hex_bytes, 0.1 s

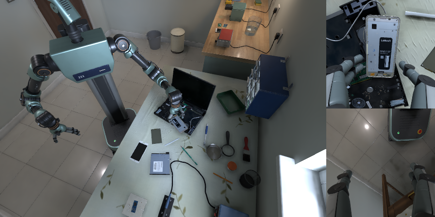R -709 971 499, 0 100 0, 91 0 42, 126, tips 0 -75 146, 12 74 147, -12 74 147. L 50 1002 644, 5 100 -8, -86 0 -51, 82, tips 0 51 146, 12 -48 147, -12 -48 147. Camera 1804, -4 80 60, 100 5 0

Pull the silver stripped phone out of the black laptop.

8008008008008008000008008008008008008008008008007F980B829800800800503800800800800800800800800800
